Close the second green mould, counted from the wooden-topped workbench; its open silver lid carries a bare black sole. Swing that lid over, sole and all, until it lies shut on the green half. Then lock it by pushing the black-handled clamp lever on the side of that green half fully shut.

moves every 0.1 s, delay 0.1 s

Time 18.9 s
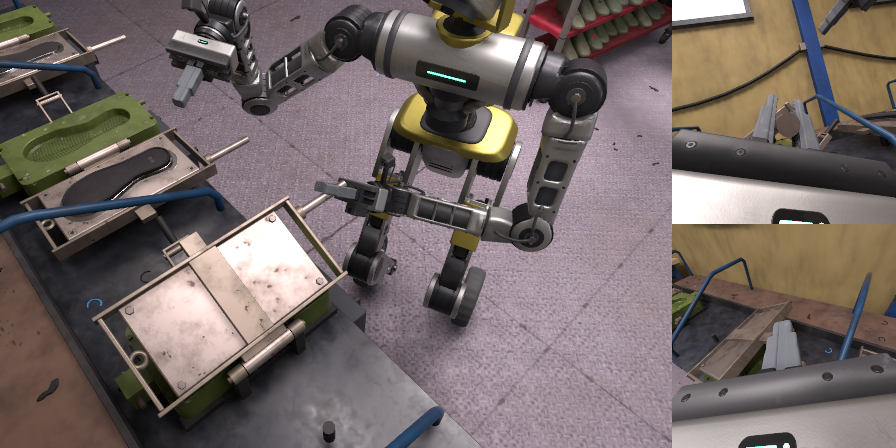C551 R431630414471528409405484526000e452679495 L491675411424444467439544566018e602703409

R487538492514505505500 L493503502482506494500
R490538494514505505500 L494498500482507495500
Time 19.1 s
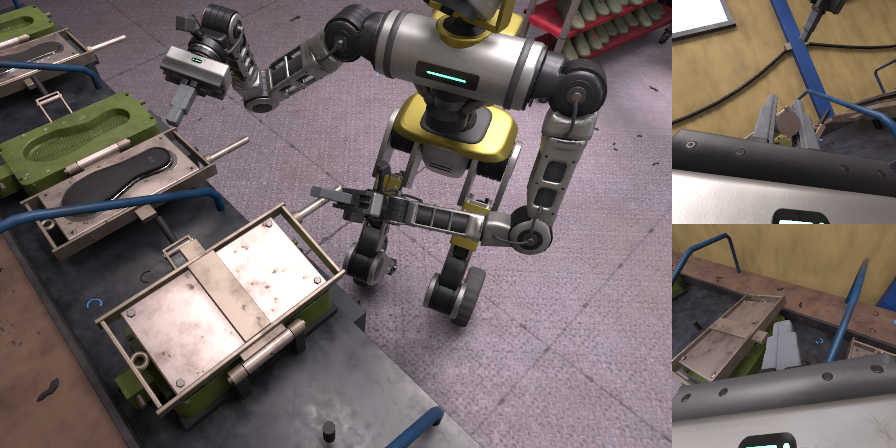C551 R427639411467537413406478527000e453679497 L489681414420445477444556561018e601702406

R492538496514505505500 L496494499482507494500
R492538497514505505500 L497491497483506493500
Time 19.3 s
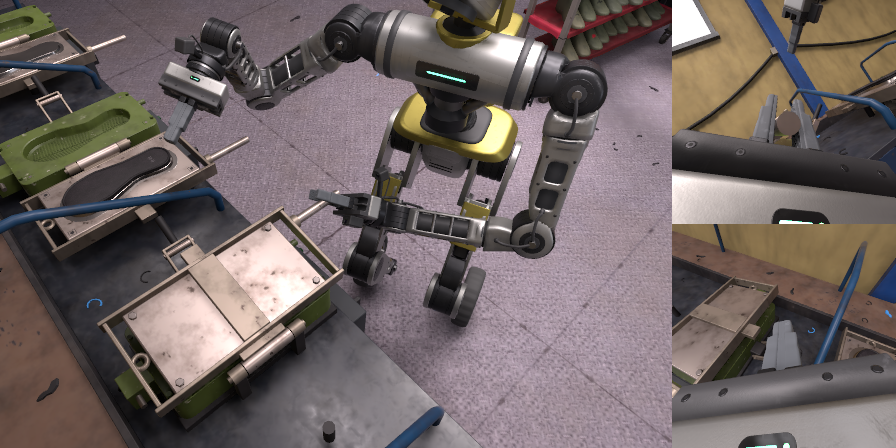C551 R425647410462545419408472527000e454679499 L487685416416447487450567555018e601700402

R493538499514504505500 L498490496484506491500
R494538500514504505500 L499490494485505491500
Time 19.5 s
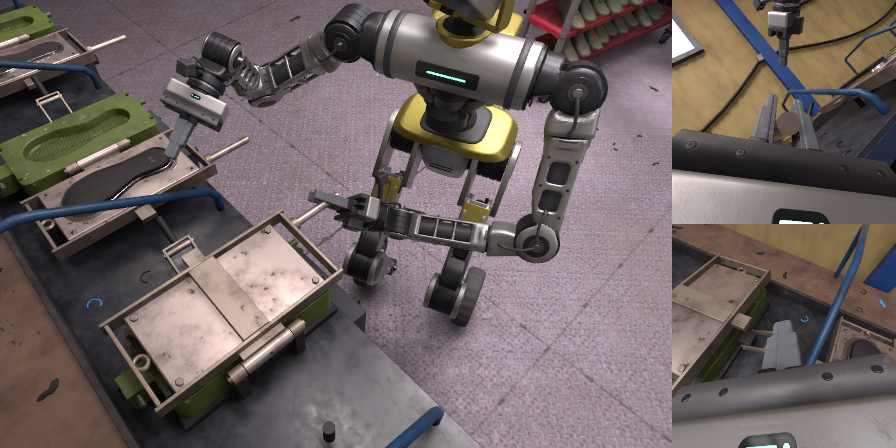C551 R423656409457551426410465527000e454678501 L487687418412452497456576547018e602698398

R494538500514505505500 L500489493490504494500
R493537500514505505500 L501487491495503497500
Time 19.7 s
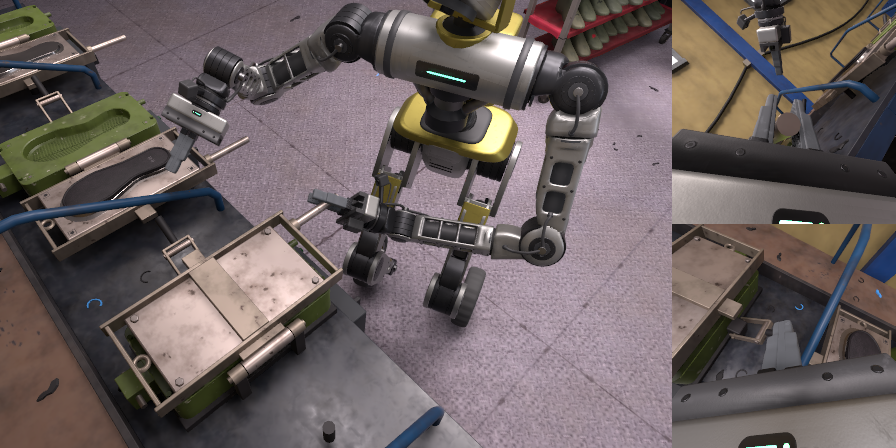C551 R421665409453557433412459526000e454678502 L486688419409459505464585539018e604697395

R492536499514505505500 L501486490
R491536499514505505500 L501486490499502501500
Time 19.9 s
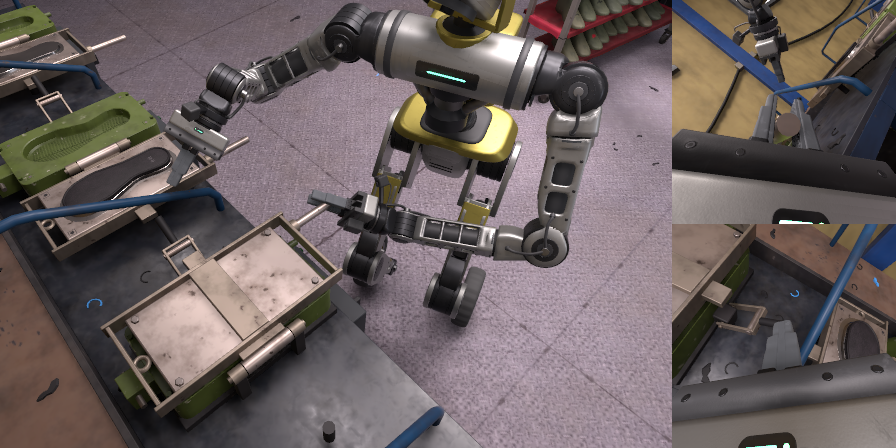C551 R419673410449562441415453525000e453677503 L486690419408462507467587536018e604697394

R489535498514504505500e496500489 L501486490
R487535497514504505500 L501486490
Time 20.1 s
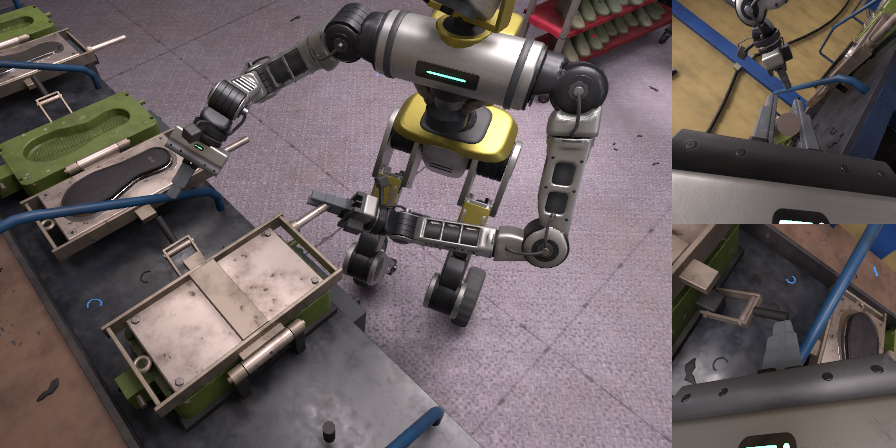C551 R417681409444566450418448522000e452676502 L485690420407463508468588535018e604696394

R484534495512504504500 L501486490
R482532493509503503500 L501486490
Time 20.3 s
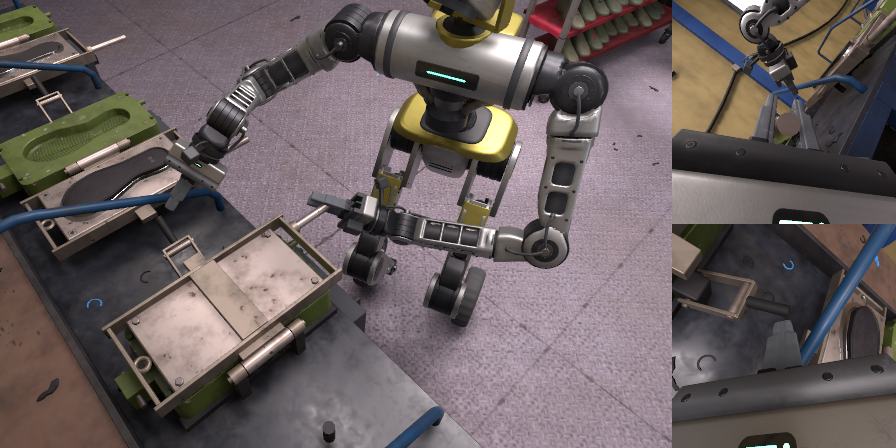C551 R413692408440570461421442518000e451677497 L485691420407463509469588534018e604696393

R483526492505502502500 L501486490
R486519493e498499494 L501487490
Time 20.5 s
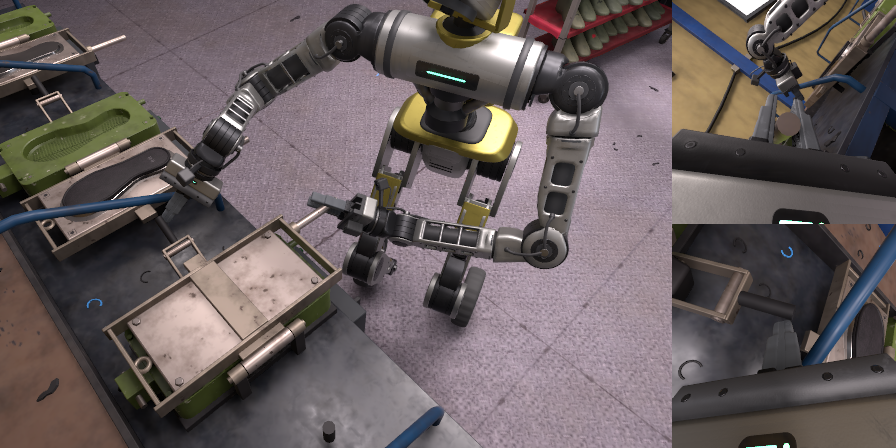C551 R409697407438571466422440517000e451677495 L485692420407463510469588534018e603696393

R493510495
R498502498
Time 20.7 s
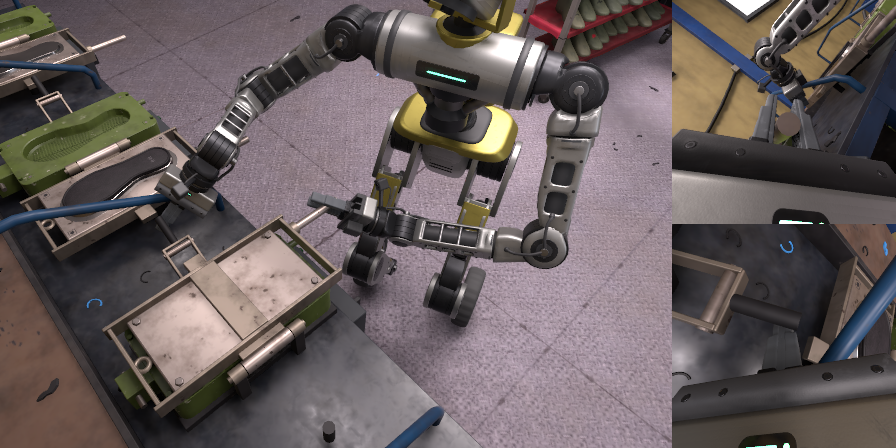C551 R405702406437571468423439517000e450677493 L485692420408463510468588535018e603696393

hold
hold
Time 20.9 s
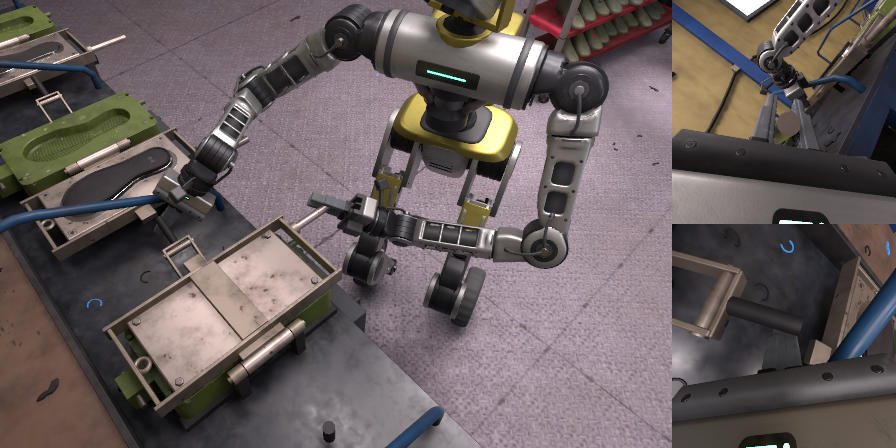C551 R405703405437571467423439517000e451677493 L485692420408463510468588535018e603696393

hold
hold
R502498499
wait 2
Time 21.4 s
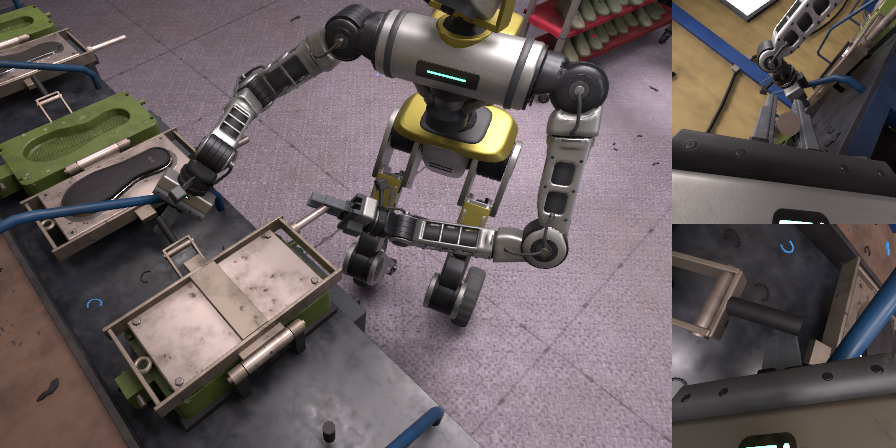C551 R405702405437571467423439517000e450677493 L485692420408463510468588535018e603696393

hold
L501489490
L501490490
L500492490
L500493490
R500499500 L500495490
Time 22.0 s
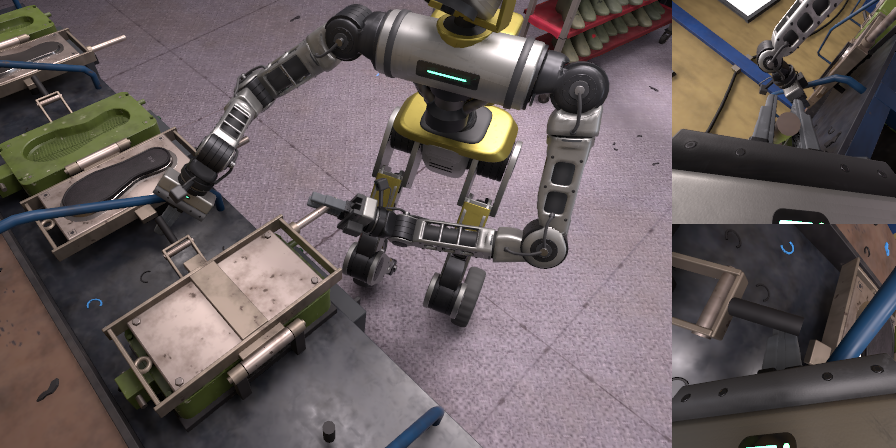C551 R406702405437570467423439517000e451677493 L485692420408463510468588535018e603696393

L500496491
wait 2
L498492500500500500500
hold
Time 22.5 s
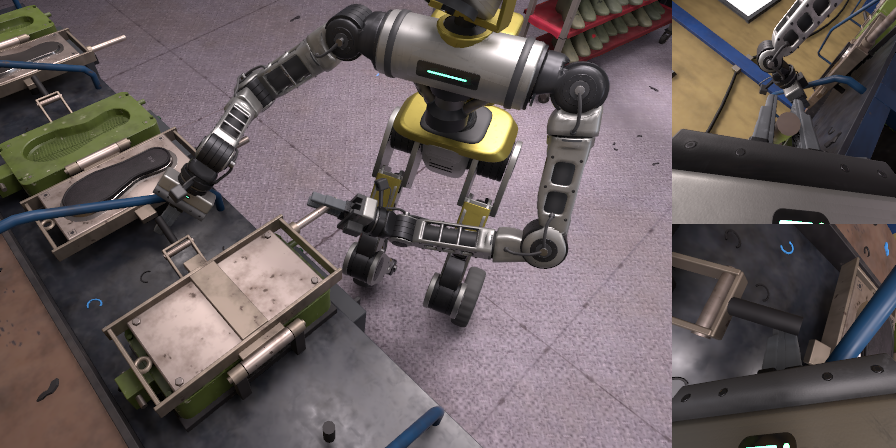C551 R406702405437570467423439517000e450677493 L485692420408462510468588535018e603696393

hold
hold
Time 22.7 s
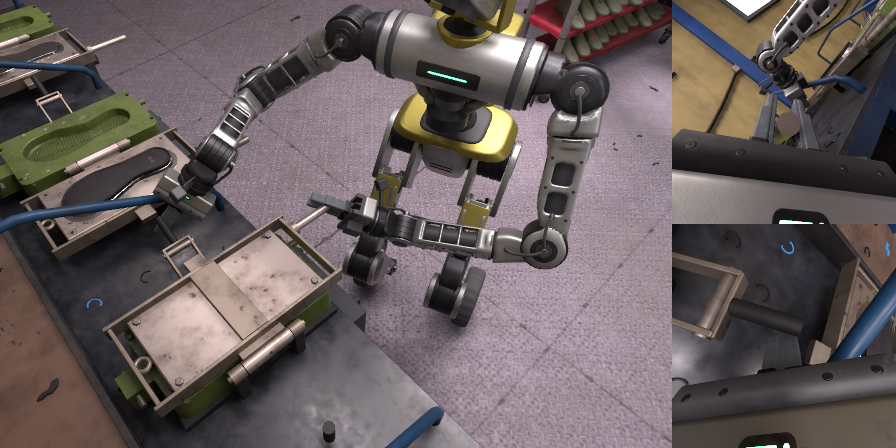C551 R406702405437571467423439516000e450677493 L485692420408463510468588535018e603696393

R503493496 L500500499500500500540
R505486492e493493492 L502501499500500500540
